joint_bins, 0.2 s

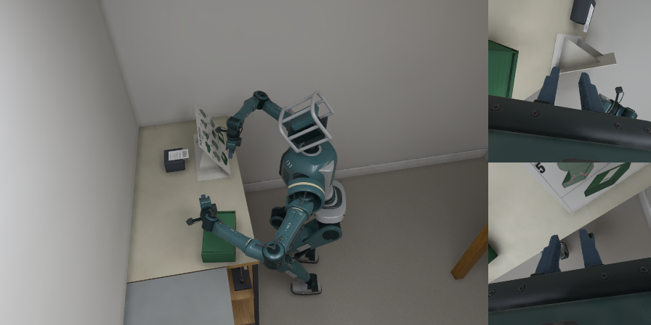R joints 107 35 -86 108 -80 97 77, 427 -114 182, 13 -1 -99, -6 -100 0, 30. L joints 93 72 -94 101 -31 43 23, 508 210 179, 35 -86 -38, 13 -35 93, 30. Torso joints 303. Base. Camera 142 1233 1464, 11 -70 -70, -99 -12 -4

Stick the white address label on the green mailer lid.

128 128 128 128 128 128 128 70 128 128 128 128 128 128 128 70 128 135 104 123
